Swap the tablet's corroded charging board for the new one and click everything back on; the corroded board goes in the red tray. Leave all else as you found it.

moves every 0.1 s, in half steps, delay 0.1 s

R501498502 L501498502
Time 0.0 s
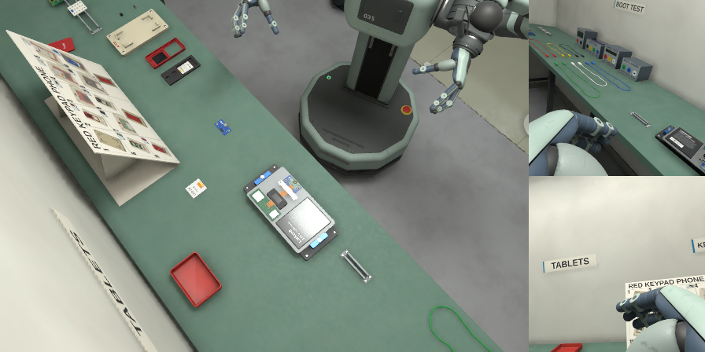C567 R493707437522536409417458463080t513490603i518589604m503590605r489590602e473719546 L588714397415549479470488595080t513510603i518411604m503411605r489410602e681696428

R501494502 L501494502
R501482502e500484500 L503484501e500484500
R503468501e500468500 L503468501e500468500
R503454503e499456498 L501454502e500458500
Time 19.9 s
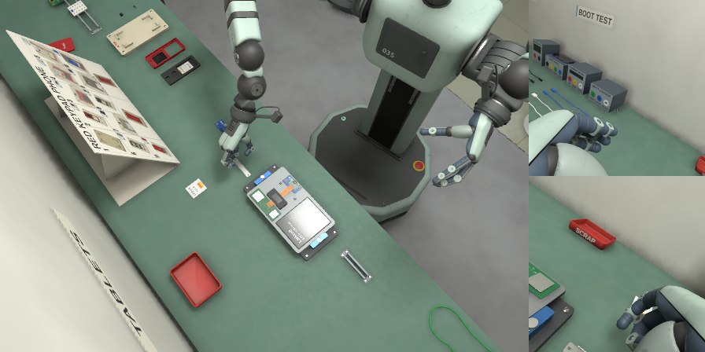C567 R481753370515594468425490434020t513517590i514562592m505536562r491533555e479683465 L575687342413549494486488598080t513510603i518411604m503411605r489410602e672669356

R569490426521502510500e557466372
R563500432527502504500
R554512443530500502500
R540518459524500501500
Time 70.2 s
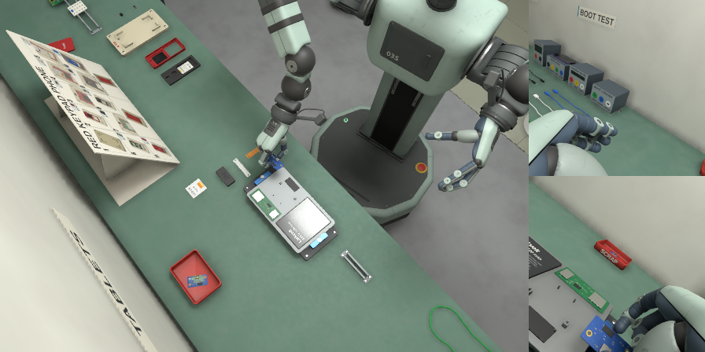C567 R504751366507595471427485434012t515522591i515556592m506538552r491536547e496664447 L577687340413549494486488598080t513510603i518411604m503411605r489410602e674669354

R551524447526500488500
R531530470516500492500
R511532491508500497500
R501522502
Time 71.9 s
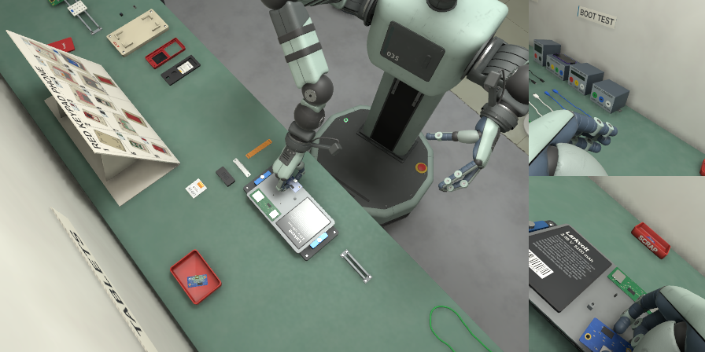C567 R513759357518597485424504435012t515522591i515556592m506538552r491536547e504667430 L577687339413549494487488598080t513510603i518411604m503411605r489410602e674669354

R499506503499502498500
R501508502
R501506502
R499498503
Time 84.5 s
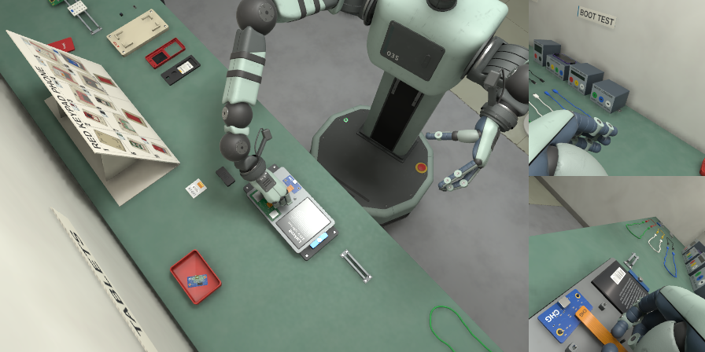C567 R506760348518598500566488426002t515528589i515550592m505537558r492535552e492687431 L577687340413549494487488598080t513510603i518411604m503411605r489410602e674669354

R499494503
R499494503
hold
Ri501495496
Rt500502499i501496497
Rt500501500i500499499
Rt500499500i500501500
hold
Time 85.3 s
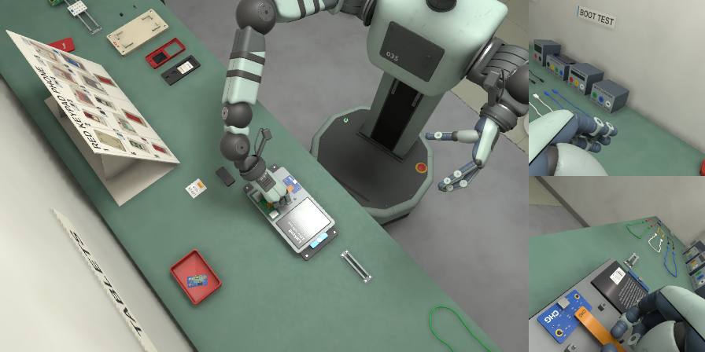C567 R506760348518598500566488426002t515529590i515550593m505537558r492535552e492687431 L577687339413549494486488598080t513510603i518411604m503411605r489410602e674669354

Rt500498500i500501500
R501494502t500498500i500502500
Rt500496500i499504499
Rt500493501i499509498m500500501r500500501
Rt499491500i498511498m500500503r500499502
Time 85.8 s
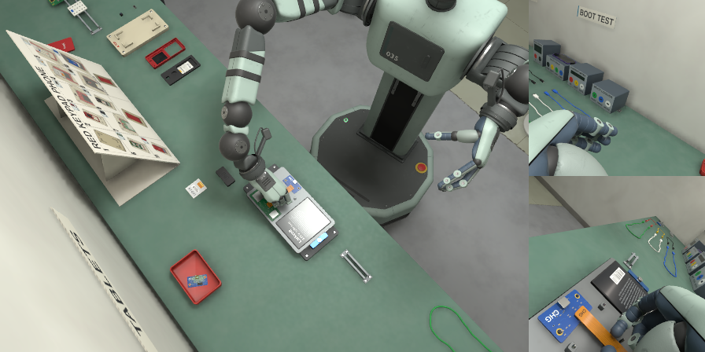C567 R506759348518598500566488426005t514526590i515552593m505537558r492535552e492686431 L577687340413549494487488598080t513510603i518411604m503411605r489410602e674669354

Rt499492501i499508499r500499503
Rt499496500m500500503
Rr500500502
hold
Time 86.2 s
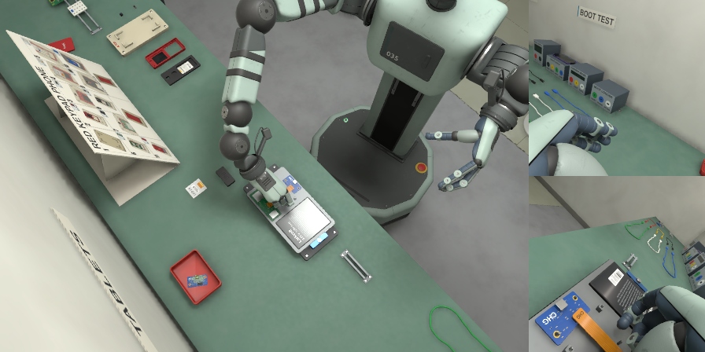C567 R506759348518598500566488426019t514517591i514562591m505537561r492534554e492686431 L577687340413549494486488598080t513510603i518411604m503411605r489410602e674669354

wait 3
R499496503
R499482503500506500500
R498466504498512501500
R492464510492526503500m500500501
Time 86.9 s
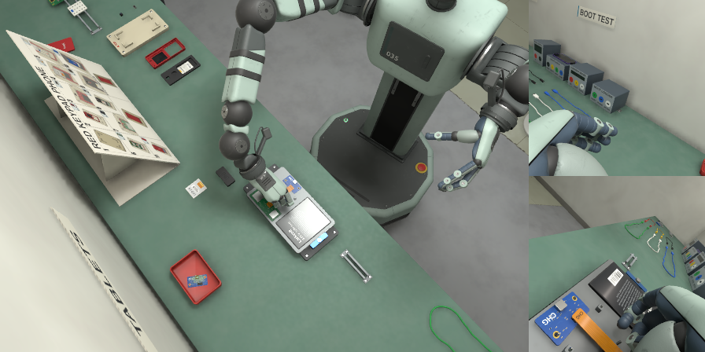C567 R506758348518598500565488425019t513517591i514562591m505537562r492534555e492685432 L577687339413549494486488598080t513510603i518411604m503411605r489410602e674669354

R482470516486538504500
R471478521481548508500
R465484523478550507500
R459490525479550504500
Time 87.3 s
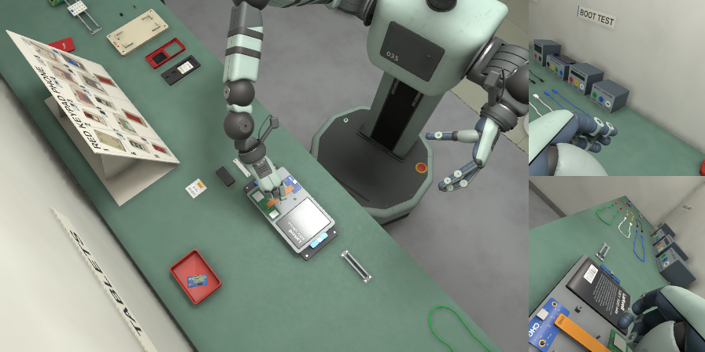C567 R503752350514598490549484414019t513517591i514562591m505537563r492534555e489679443 L577687340413549494487488598080t513510603i518411604m503411605r489410602e674669354

R453494526481552503500
R450496526486554500500e483508551
R450498526489554498500e487510542
R450500526494554494500
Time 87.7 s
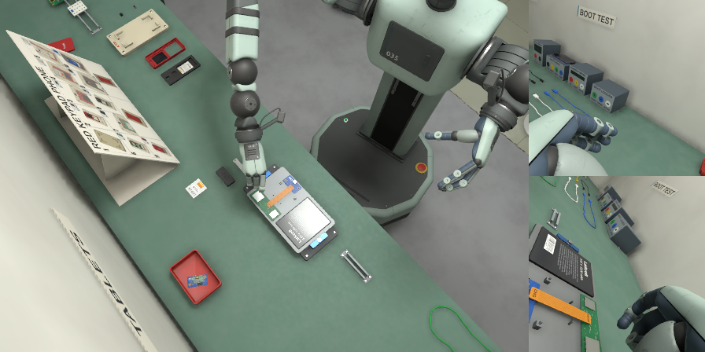C567 R491750355502596471509471405019t513517591i514562591m505537563r492534555e485678456 L577687340413549494487488598080t513510603i518411604m503411605r489410602e674669354

R449500524501554490500
R450500523508552487500
R453502519512550485500
R456506517515550483500
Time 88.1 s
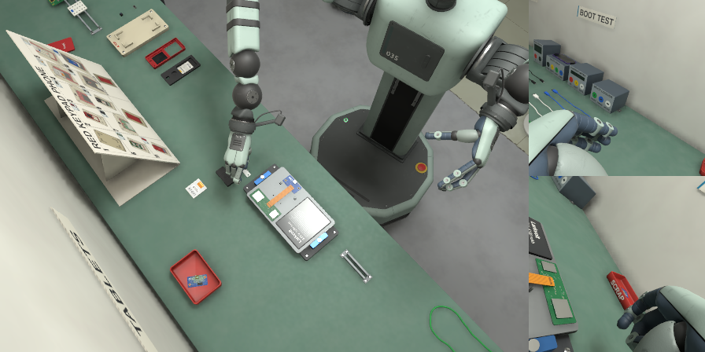C567 R480750360497596471469472409019t513517591i514562591m505537563r492534555e484677460 L577687340413549494486488598080t513510603i518411604m503411605r489410602e674669354

R462510515518550484500
R468514514521546484500
R473518510521544484500
R481520508517540489500
